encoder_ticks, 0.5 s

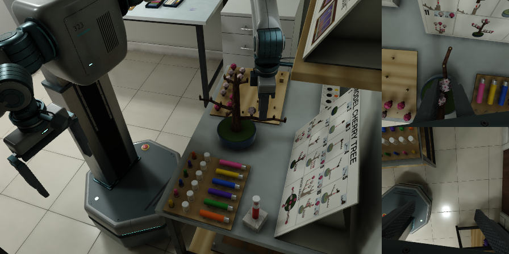R joints 98 80 -78 135 105 -103 57, 383 -399 287, 0 0 -100, 0 -100 0, 128. L joints 99 26 -109 88 100 -77 87, 659 135 154, -2 2 -100, 47 -88 -2, 25. Torso joints 687. Camera 950 -576 868, -46 54 -71, 82 55 -11
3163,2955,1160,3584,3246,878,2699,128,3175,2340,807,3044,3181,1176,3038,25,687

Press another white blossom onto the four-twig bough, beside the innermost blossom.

3164,2956,1161,3586,3246,878,2699,128,3181,2346,810,3055,3179,1175,3043,0,688
